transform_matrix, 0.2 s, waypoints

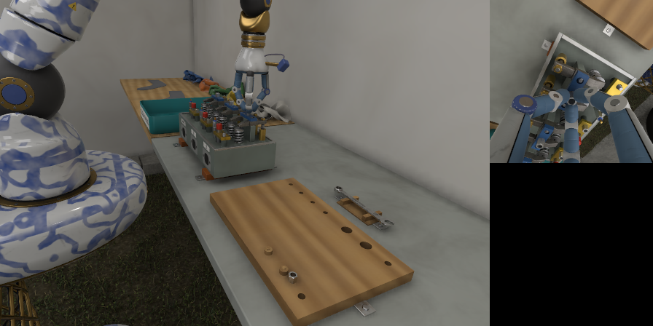R 523 132 162, -1 0 -100, -100 2 1, 8, tips 0 -11 146, 10 6 146, -11 7 146. Base. Camera 163 -577 354, 41 82 -41, 90 -43 4
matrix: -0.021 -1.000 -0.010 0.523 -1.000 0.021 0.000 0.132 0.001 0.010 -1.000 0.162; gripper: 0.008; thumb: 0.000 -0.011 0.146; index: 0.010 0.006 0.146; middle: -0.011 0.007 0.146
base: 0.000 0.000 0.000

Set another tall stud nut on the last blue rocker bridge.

matrix: -0.030 -1.000 -0.010 0.522 -1.000 0.030 0.000 0.132 0.001 0.010 -1.000 0.159; gripper: 0.000; thumb: 0.000 -0.004 0.142; index: 0.000 0.000 0.140; middle: 0.001 0.001 0.139
